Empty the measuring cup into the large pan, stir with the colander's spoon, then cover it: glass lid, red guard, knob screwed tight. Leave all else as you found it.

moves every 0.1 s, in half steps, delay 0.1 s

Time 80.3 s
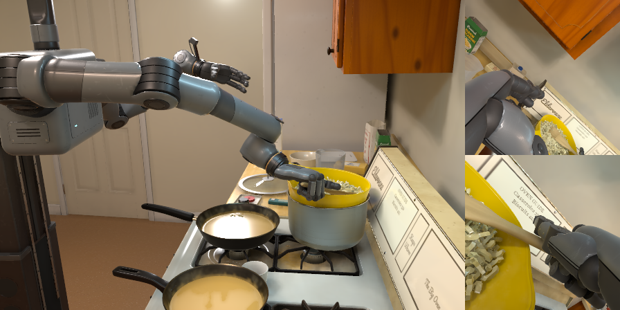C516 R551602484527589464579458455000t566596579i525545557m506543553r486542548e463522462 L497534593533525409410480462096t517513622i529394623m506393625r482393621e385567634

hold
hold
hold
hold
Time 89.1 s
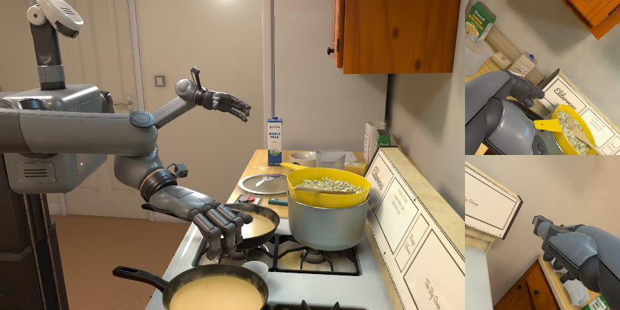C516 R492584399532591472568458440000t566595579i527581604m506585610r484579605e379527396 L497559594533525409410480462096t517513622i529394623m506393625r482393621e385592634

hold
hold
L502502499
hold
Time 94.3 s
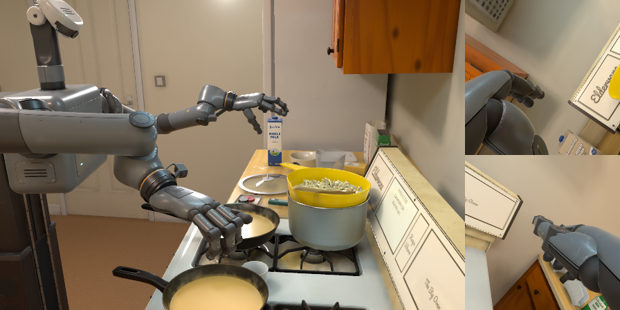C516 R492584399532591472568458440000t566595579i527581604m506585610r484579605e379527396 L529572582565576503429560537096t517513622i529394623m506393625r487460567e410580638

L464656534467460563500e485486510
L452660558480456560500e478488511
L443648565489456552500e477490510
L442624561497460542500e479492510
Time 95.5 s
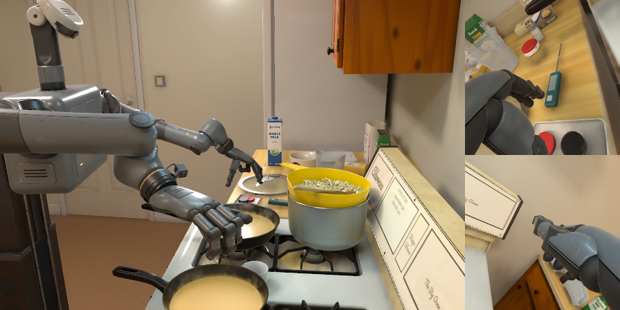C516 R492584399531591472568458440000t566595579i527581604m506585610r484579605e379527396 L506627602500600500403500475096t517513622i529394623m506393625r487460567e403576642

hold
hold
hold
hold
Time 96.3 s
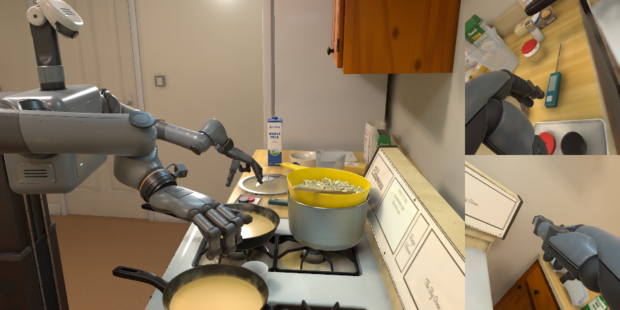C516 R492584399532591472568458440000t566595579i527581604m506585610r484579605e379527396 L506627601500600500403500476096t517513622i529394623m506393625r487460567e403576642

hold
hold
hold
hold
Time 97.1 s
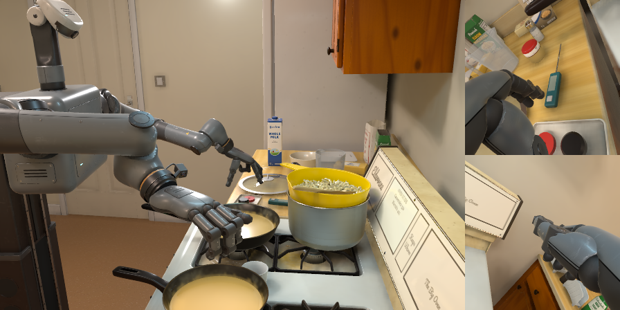C516 R492584399531591472568458440000t566595579i527581604m506585610r484579605e379527396 L506627601500600500403500476096t517513622i529394623m506393625r487460567e403576642

L499510498t500489502i499511501m500511500
L499518498t500489502i499511501m500512500
L497524497t500489500i499512500m500512500
L499530496t500490500i499512500m500512500
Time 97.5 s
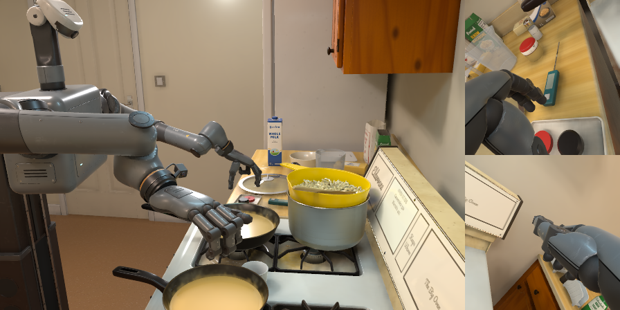C516 R492584399532591472568458440000t566595579i527581604m506585610r484579605e379527396 L505630601500600500403500476081t517502624i528405625m506404625r487460567e403577641

L499534496t500490500i499511500m500512500
L497534497t500489500i500504500m500506500
L497534497t500496500i500505500m500505500
L499530498t500497500m500504500
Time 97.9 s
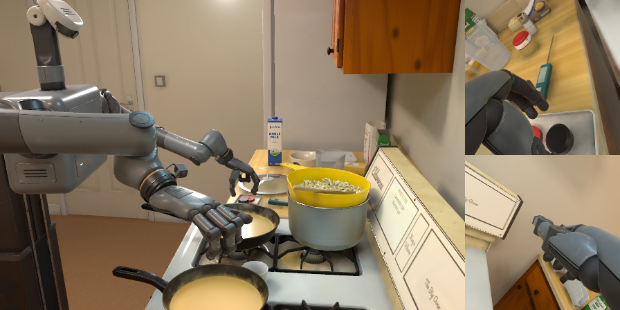C516 R492584399531591472568458440000t566595579i527581604m506585610r484579605e379527396 L505637600500600500403500476057t517490624i527416625m506416625r487460567e402581640

L499524498t500497500m500503500
L500522500t500492499i500503499m500504499r500500499
L500518500t499500500i500501500m500501500
L500510500t500497500i500502500m500502500
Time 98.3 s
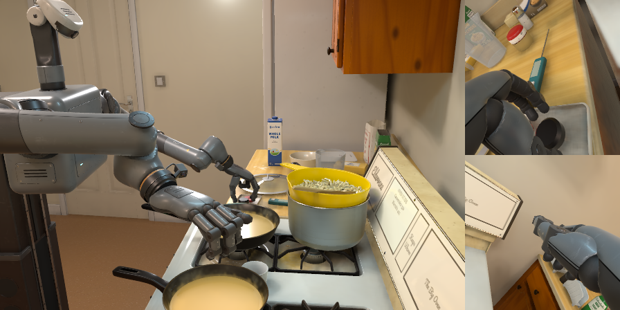C516 R492584399532591472568458440000t566595579i527581604m506585610r484579605e379527396 L505643600500600500403500476047t517485624i526421624m506421624r487460567e402584638

L500508500t500502500i500499500m500499500
Li500499500m500499500r500500501
hold
hold
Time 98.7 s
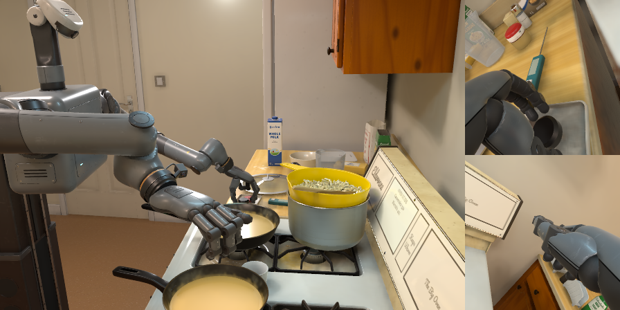C516 R492584399532591472568458440000t566595579i527581604m506585610r484579605e379527396 L505644600500600500403500476049t517486624i527421624m506420624r487460567e402585638

hold
hold
hold
Lt500499500
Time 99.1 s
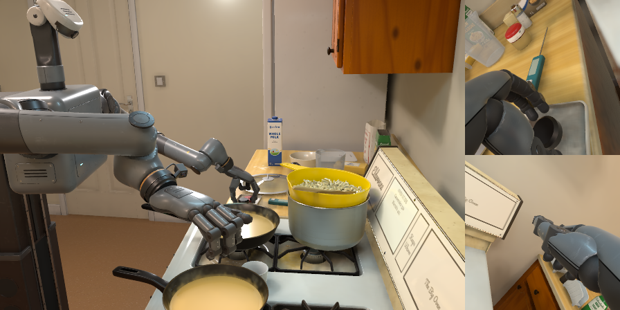C516 R492584399531591472568458440000t566595579i527581604m506585610r484579605e379527396 L505644600500600500403500476050t517487624i527420625m506420624r487460567e402585638

Lt500494500i499506500m500506500
Lt500488500i499512500m500511500
Lt500488500i499512500m500512500
Lt500496500i500501500m500501500r500500499
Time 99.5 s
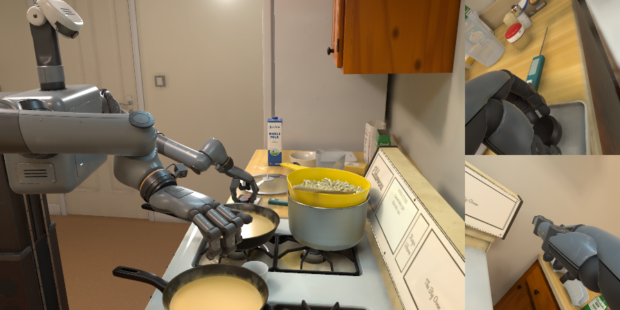C516 R492584399531591472568458440000t566595579i527581604m506585610r484579605e379527396 L505644600500600500403500476035t517480624i526428625m506428625r487460567e402585638

Lt501491498i500502499m500501499r500500497
Lt502482495i500506498m500504497
Lt502481495i499510498m500508497r500500497
Lt501481495i499513497m500511497r500500497
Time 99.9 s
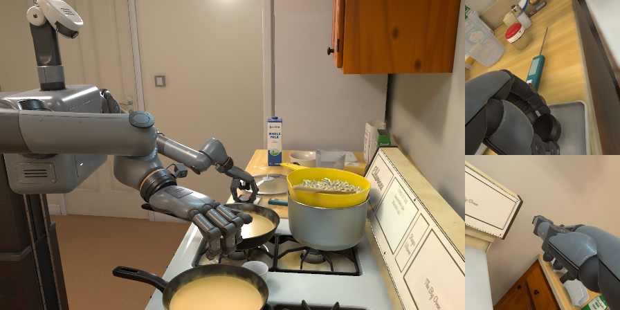C516 R492584399531591472568458440000t566595579i527581604m506585610r484579605e379527396 L505644600500600500403500476032t517476623i526427625m506428624r487460564e402585638

Lr500500497
Lr500500497
Lr500500497
hold
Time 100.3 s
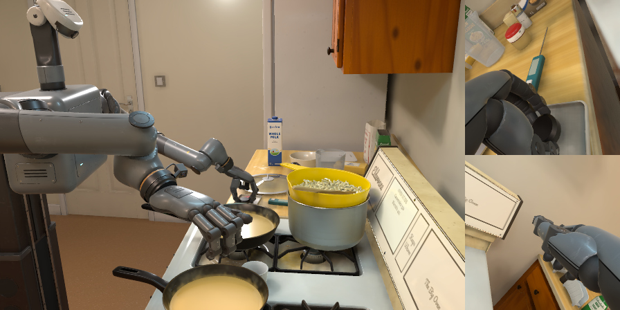C516 R492584399532591472568458440000t566595579i527581604m506585610r484579605e379527396 L505644600500600500403500476032t517476623i526428624m506429624r487460561e402585638

Lt502481495r500499497
hold
hold
Lr500499499
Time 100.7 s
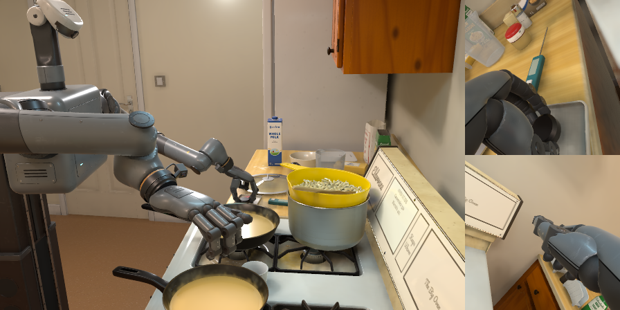C516 R492584399531591472568458440000t566595579i527581604m506585610r484579605e379527396 L505644600500600500403500476032t517476623i526428624m506429624r487459558e402585638

hold
hold
hold
L500490500
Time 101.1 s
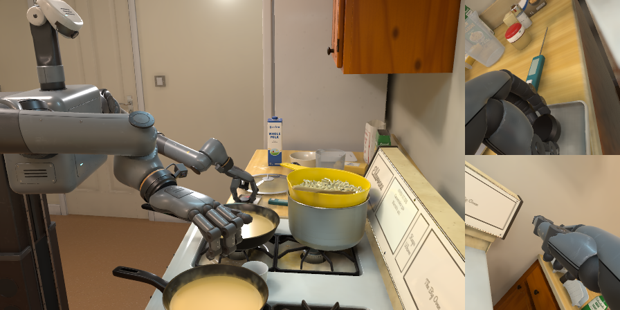C516 R492584399531591472568458440000t566595579i527581604m506585610r484579605e379527396 L505644600500600500403500476032t517476623i526428624m506429624r487458557e402585638

L500480500
L500468503501498502500
L504458507501494502500
L510454521500486500500e509478508
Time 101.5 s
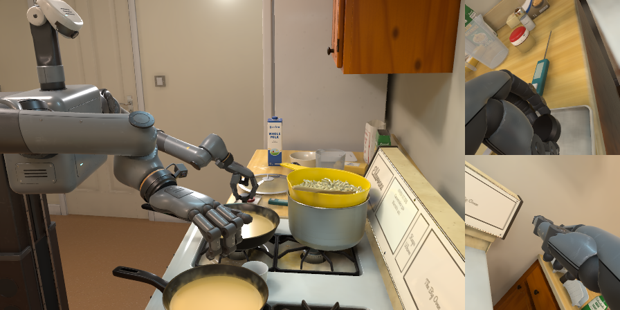C516 R492584399532591472568458440000t566595579i527581604m506585610r484579605e379527396 L505639600500600500403500474032t517476623i526428624m506429624r487458557e402583639

L517458538500476500500
L527468559500464500500
L534480576500452500500
L538486586500446500500
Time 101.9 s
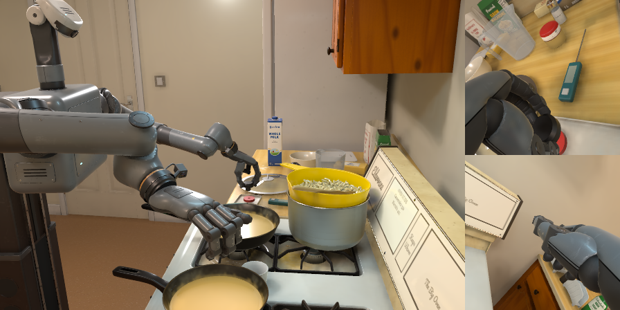C516 R492584399532591472568458440000t566595579i527581604m506585610r484579605e379527396 L510631611500600500412500453032t517476623i526428624m506429624r487458557e405580639

R500500500 L542490591500444500500
L543490592500442500500
L540490592500440500500e558502476
L540490592502440499500e564496473
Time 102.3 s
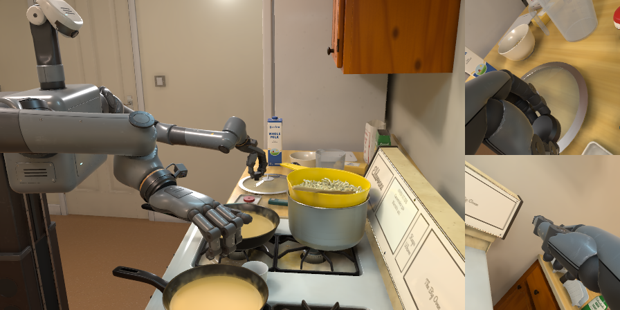C516 R492584399532591472568458440000t566595579i527581604m506585610r484579605e379527396 L519628631500600499440499420032t517476623i526428624m506429624r487458557e414583635

L540490589503442500500e569494467
L537492582503448500500e569488464
L531494569503458500500
L522494550502470499500
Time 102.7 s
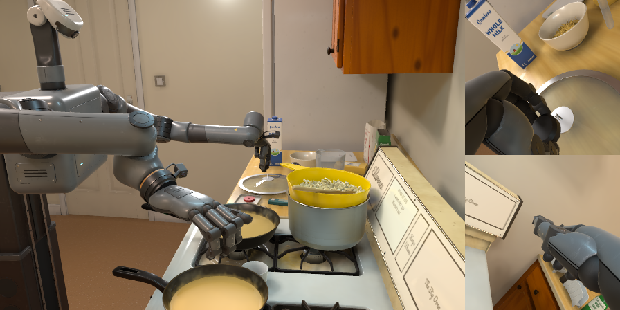C516 R492584399532591472568458440000t566595579i527581604m506585610r484579605e379527396 L528626650499600500477500403032t517476623i526428624m506429624r487458557e429581628

L513496531502480499500
L505498515502490499500
hold
hold
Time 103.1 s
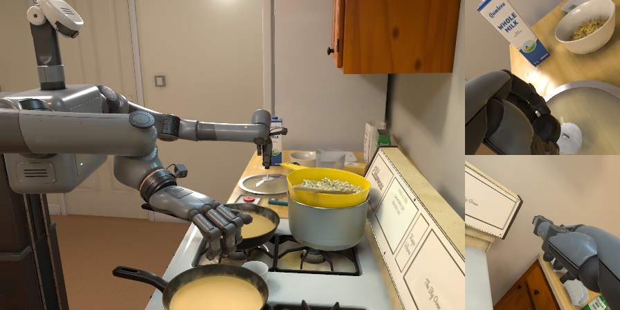C516 R492584399531591472568458440000t566595579i527581604m506585610r484579605e379527396 L531626655500600500490500400032t517476623i526428624m506429624r487458557e437579623

hold
hold
hold
hold
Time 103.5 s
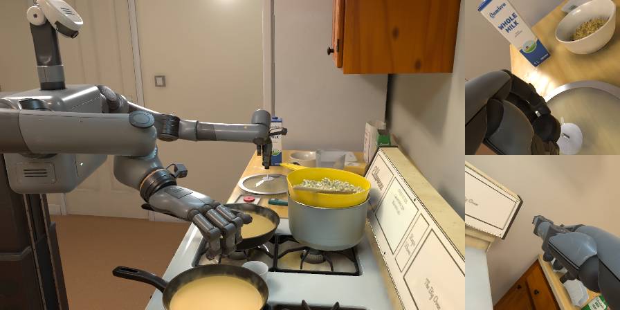C516 R492584399531591472568458440000t566595579i527581604m506585610r484579605e379527396 L530626655500600500490500400032t517476623i526428624m506429624r487458557e437579623

hold
hold
hold
hold
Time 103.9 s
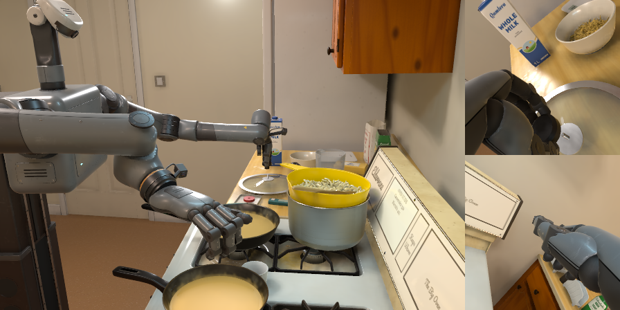C516 R492584399531591472568458440000t566595579i527581604m506585610r484579605e379527396 L530626655500600500490500401032t517476623i526428624m506429624r487458557e437579623

hold
hold
hold
hold
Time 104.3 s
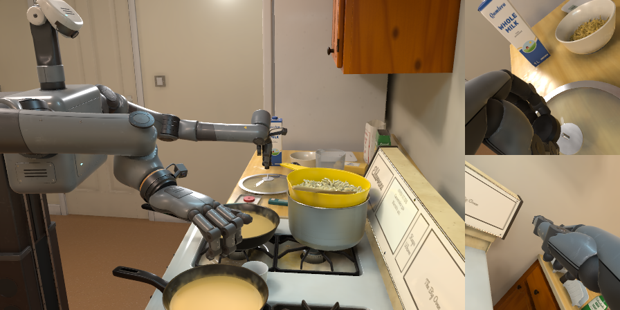C516 R492584399531591472568458440000t566595579i527581604m506585610r484579605e379527396 L530626655500600500490500401032t517476623i526428624m506429624r487458557e437579623

hold
hold
hold
hold
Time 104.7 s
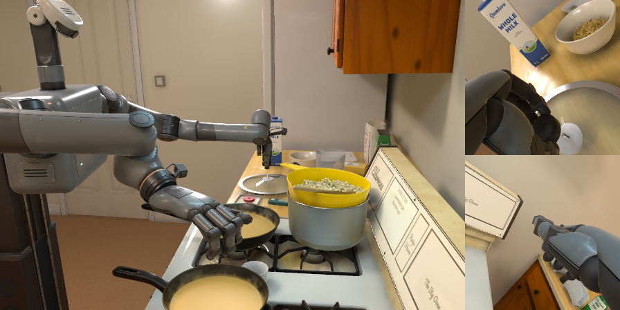C516 R492584399531591472568458440000t566595579i527581604m506585610r484579605e379527396 L530626655500600500490500401032t517476623i526428624m506429624r487458557e437579623

hold
hold
hold
hold
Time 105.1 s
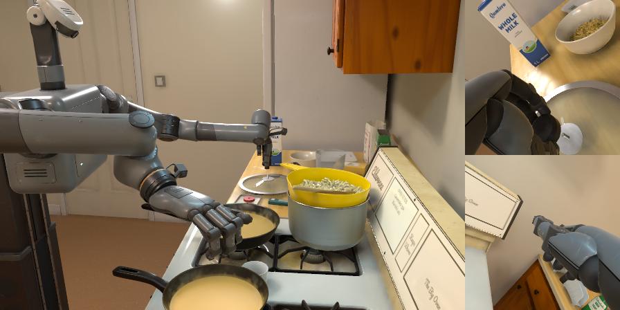C516 R492584399531591472568458440000t566595579i527581604m506585610r484579605e379527396 L530626655500600500490500401032t517476623i526428624m506429624r487458557e437579623

hold
hold
hold
hold
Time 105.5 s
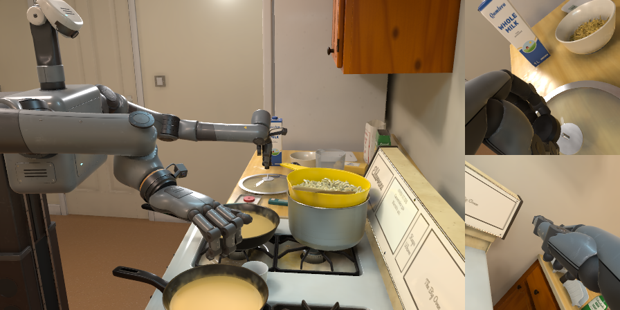C516 R492584399531591472568458440000t566595579i527581604m506585610r484579605e379527396 L530626655500600500490500401032t517476623i526428624m506429624r487458557e437579623

hold
hold
hold
Lt503481495r500499499
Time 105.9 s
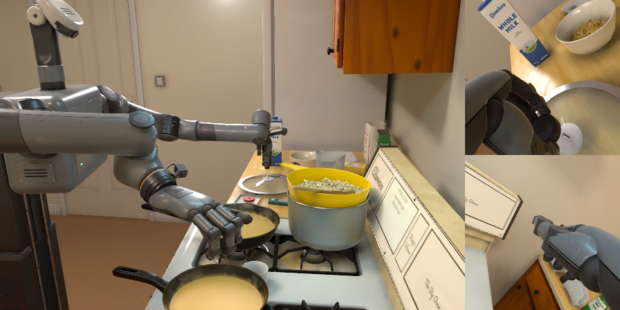C516 R492584399531591472568458440000t566595579i527581604m506585610r484579605e379527396 L530626655500600500490500401032t517476623i526428624m506429624r487458557e437579623

hold
hold
hold
hold
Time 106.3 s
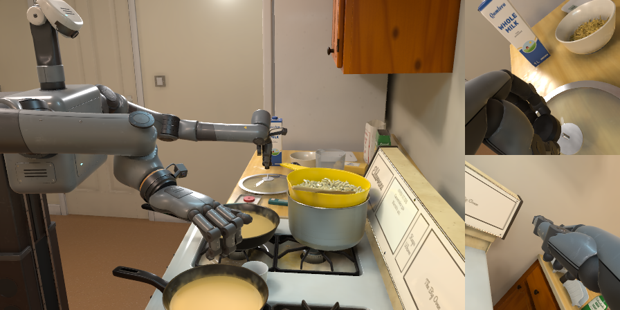C516 R492584399531591472568458440000t566595579i527581604m506585610r484579605e379527396 L530626655500600500490500401032t518477623i526428624m506429624r486457556e437579623

hold
hold
hold
hold
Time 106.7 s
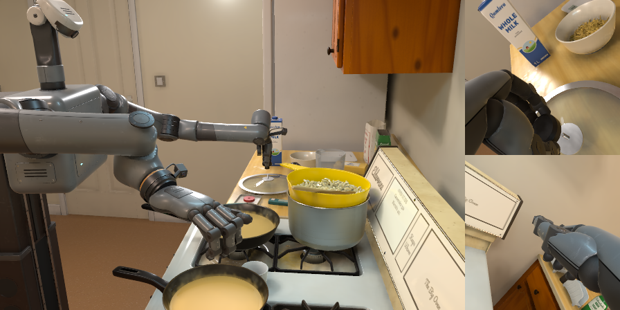C516 R492584399531591472568458440000t566595579i527581604m506585610r484579605e379527396 L530626655500600500490500401032t518477623i526428624m506429624r486457556e437579623

hold
hold
hold
hold
